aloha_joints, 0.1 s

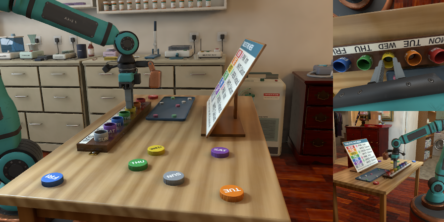R joints -9 -16 130 0 65 19, 460 60 816, 0 0 -100, 18 98 0, 25. Camera 489 -1068 1091, 9 96 -26, 99 -10 -3
[-0.150, -0.274, 2.269, 0.000, 1.142, 0.325, 0.22]

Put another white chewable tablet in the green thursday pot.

[-0.154, -0.275, 2.248, 0.000, 1.164, 0.329, 0.29]
